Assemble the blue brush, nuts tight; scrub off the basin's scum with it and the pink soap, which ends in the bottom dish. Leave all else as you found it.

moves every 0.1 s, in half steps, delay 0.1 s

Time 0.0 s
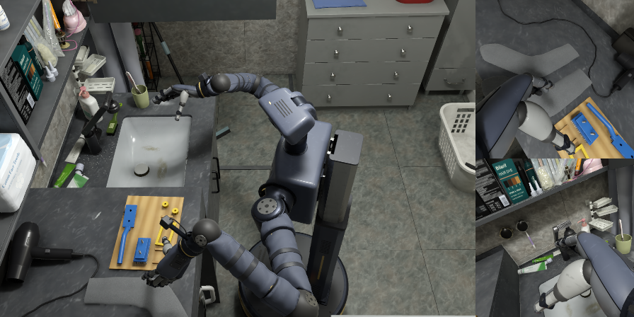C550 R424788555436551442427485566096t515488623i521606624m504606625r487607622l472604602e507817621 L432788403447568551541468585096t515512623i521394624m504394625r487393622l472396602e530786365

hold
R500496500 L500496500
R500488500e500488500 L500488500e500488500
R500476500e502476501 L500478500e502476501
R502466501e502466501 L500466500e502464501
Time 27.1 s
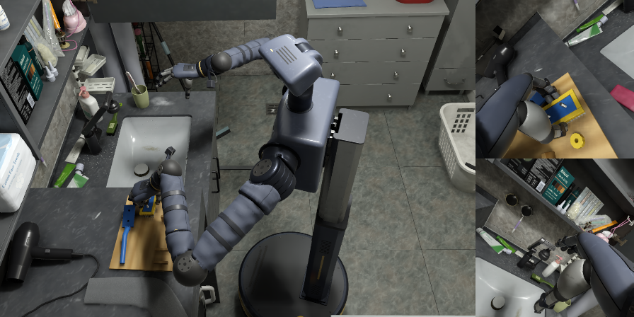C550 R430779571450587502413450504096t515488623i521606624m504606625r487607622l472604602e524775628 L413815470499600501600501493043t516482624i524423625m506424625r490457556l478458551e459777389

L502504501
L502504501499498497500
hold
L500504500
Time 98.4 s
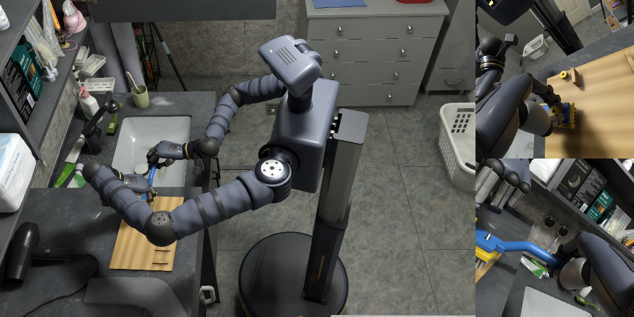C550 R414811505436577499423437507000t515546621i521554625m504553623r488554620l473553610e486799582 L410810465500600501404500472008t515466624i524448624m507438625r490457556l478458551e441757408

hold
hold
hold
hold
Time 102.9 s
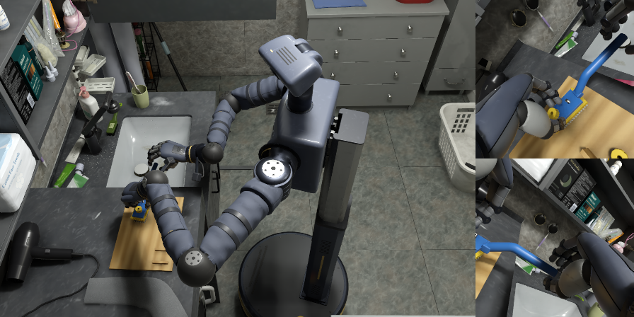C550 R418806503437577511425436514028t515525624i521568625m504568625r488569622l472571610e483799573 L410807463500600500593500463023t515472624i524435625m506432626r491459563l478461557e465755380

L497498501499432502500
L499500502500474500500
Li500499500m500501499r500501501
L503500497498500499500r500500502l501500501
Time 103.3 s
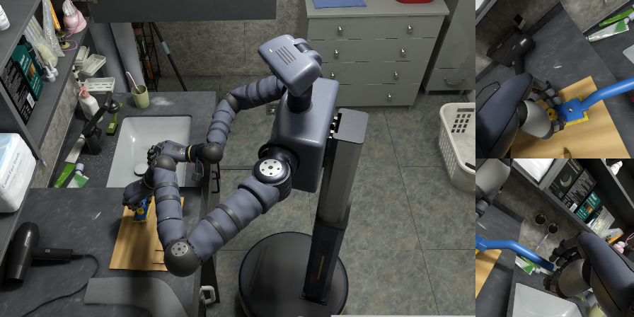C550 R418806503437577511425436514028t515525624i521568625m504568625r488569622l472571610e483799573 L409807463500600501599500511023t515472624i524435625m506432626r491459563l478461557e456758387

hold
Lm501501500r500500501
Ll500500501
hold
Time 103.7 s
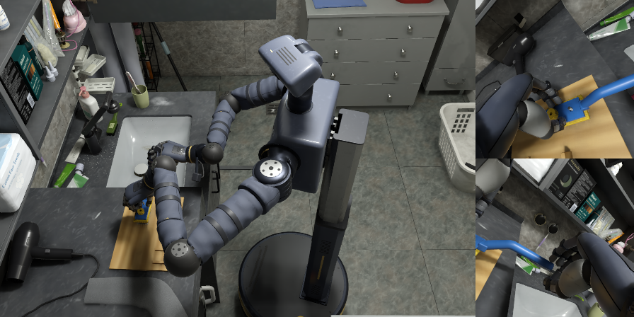C550 R418806503437577511425436514028t515525624i521568625m504568625r488569622l472571610e483799573 L409808463500600500599500511023t515472624i524434625m506433625r491459565l479461558e456758387

R499498497497496501500t501504499i500499500r500499500l500499500 L499498496t500502500i500497500m500498500r499500501
R495496496493488502500t501508499i500497500m500499500 L498494487
R493492495487478502500t500503500i500499500m501500500 L497494480t500502500
R489490494482468502500t500498500m500499500e515490554 L497500478
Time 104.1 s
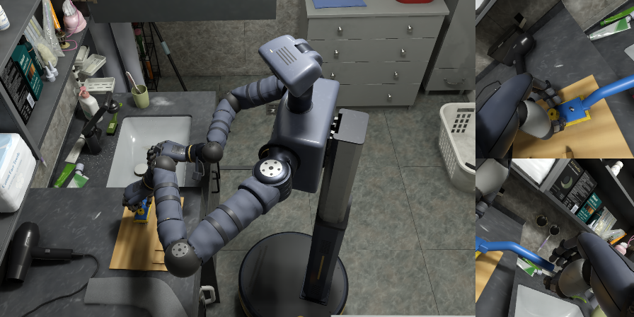C550 R417806502436577507424436513024t515528624i521567625m504568625r488568621l472570610e483799574 L409807462500600500599500511026t515474624i524432625m506432625r490459566l479461559e457757386

R487494493482470502500i500501500e513488549 L498508482
R487500495489482502500t500497500i500501500 L499516491
R487508495493492502500 L499516497
R487512495
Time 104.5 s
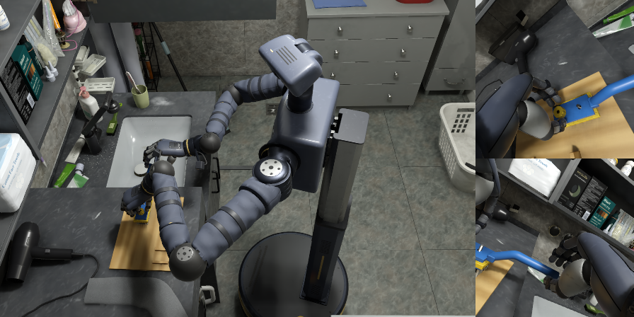C550 R415805500435575487424435505026t515527624i521567625m504567625r488568621l472570610e486797583 L409808458500600500599500511028t515474624i524432625m506431625r490459566l478461559e460758384

R491512497
hold
Rt500504500i500496500m500496500r500495500l500495500 Lt500498500m500501500
Lt500493499i500502500m500504499r500500499l500500499
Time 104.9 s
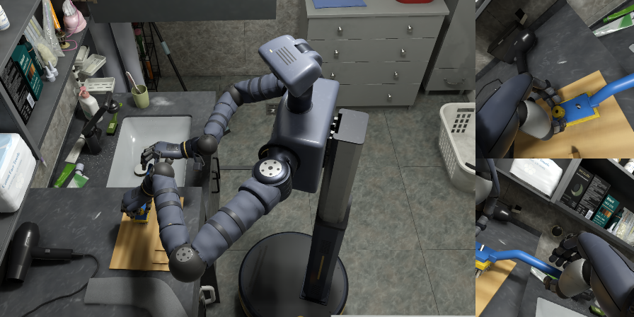C550 R412807499435575485424435505026t515526624i521567625m504567625r488568621l472570610e486798583 L408810458500600500599500511028t515474624i524432625m506431625r490459566l478461559e459758384

Ri500496500m500496500r500495500l500494500 Lt500498500i500499501m500501500r501500500l501500500
Rt500503500i500496500m500495500r500495500l500494499 Lt501493499i500503500m500504499r500500499l501500499
Rt500503500i500496500r500495500l500494500 Lt500503500i500501500m500499500r500500501l500500501
Ri500496500m500495500r500495500l500495500
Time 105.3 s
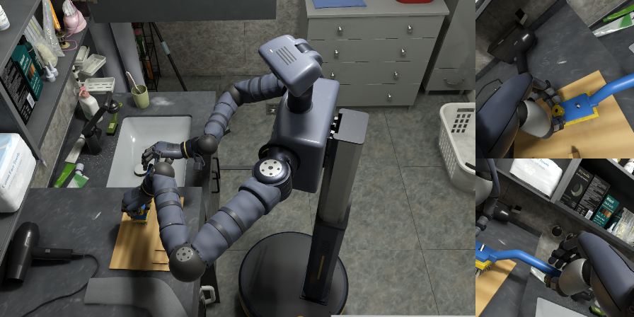C550 R413807499435575485424435505017t515530624i521563625m504562625r488562622l472563610e486798583 L408810458500600500599500511023t515470624i524432625m506434625r490459565l479461559e459758384

Rt500501500i500495500m500495500r500496500 Lt500504501m500498501
Rt500502500i500499500m500499500r500496500l500497500
Rt501511497i500496498m500499499
Rt502519494i499494497m500498498r500498499
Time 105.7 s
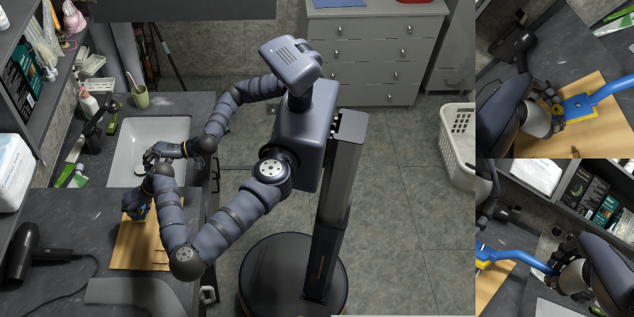C550 R413807500435575485424435505013t515530625i521558626m504558626r488557622l472558610e486798583 L409809458500600500599500511025t515473624i524433625m506433625r490460566l478461560e459758384

Rt502521493i499492497m501496498r500497499
Ri499491497m501494497l501499500
Ri500490497r500496498
hold
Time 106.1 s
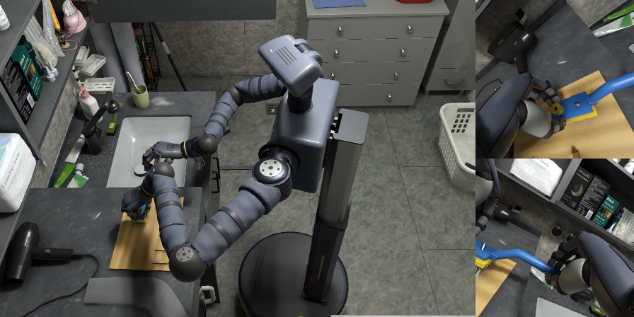C550 R413807499435575485424435505010t516534624i521559625m504559625r487558622l472556610e486798583 L408809458500600500599500511025t515473625i524433625m506433626r490460566l478461560e459758384

Rm500494498
hold
Lm500501500
L496500501
L493500502t500494500i500504500m500506500
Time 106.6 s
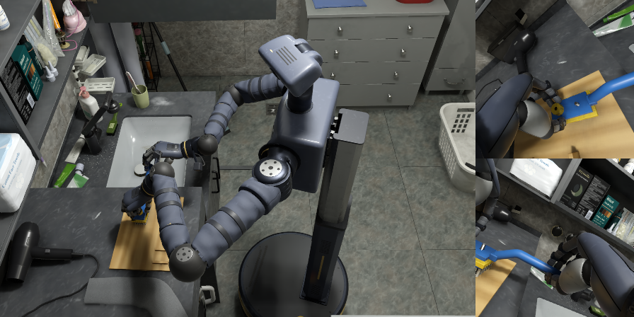C550 R413806499435575485424435505010t516533624i521558625m504559625r487556621l473556610e486798583 L409809458500600500599500511025t515473625i524433625m506433626r490460566l478461560e459758384

hold
Lm500505500
Lt500499499i500499500m500501499
Lt501490497i499503499m500505497r500500499l501500499
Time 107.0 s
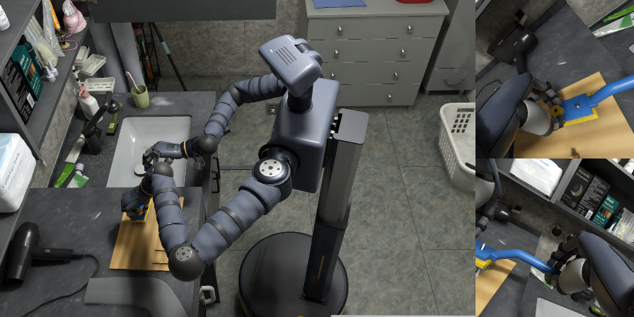C550 R413807500435575485424435505010t516533624i521558625m504559625r487556621l473556610e486798583 L408810458500600500599500511017t515469625i524437625m506437626r490460566l478461560e459758384

Lt501481494i499507498m499509496r500500497l501500497
Rt500518493r501498499 L500500500500524500500t502478492i499510497m499512495
L500498500500566500500t502478492m499512495r500500497
L503498499500590500500t501486495i499506498m500509496r500500497l501500498
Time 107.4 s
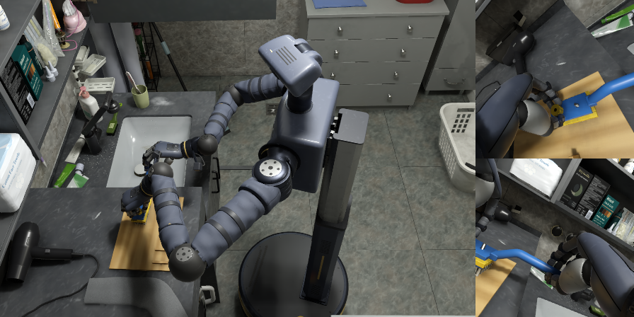C550 R412807500435575485424435505010t516534624i521558625m504559625r487556621l473556610e486798583 L407810459500600500600500505014t516466624i524438625m506438625r490460564l479461557e460758383

L503498499502592501500t499488496m500508497l501499498
L500498500502588501500t498486495m500508497r500500497l501500498
L499498502502584501500t498484495i499507498m500509497r500500497l500500498
L499498504502582501500t498483494m500509496l500500498
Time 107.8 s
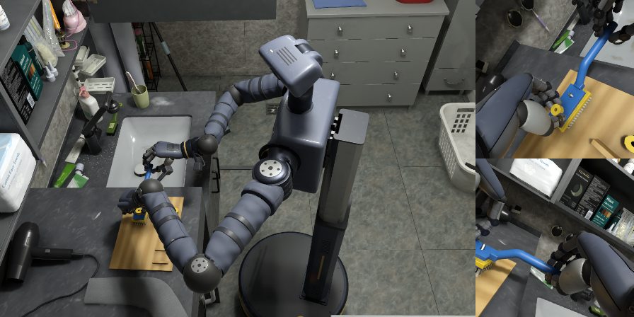C550 R413806499435575485424435505010t516534624i521558625m504559625r487557621l473556610e486798583 L408810458500600499582499443013t517466624i524438625m505439625r490460561l479460555e470757376

L499498502502582501500t499484494r500499497l500500498
L500498500502584501500t499485494i499505498m501508496l500499498
L502500501502588501500t498486495m501507497
L501500503500594500500r500499499l500499499e451506538
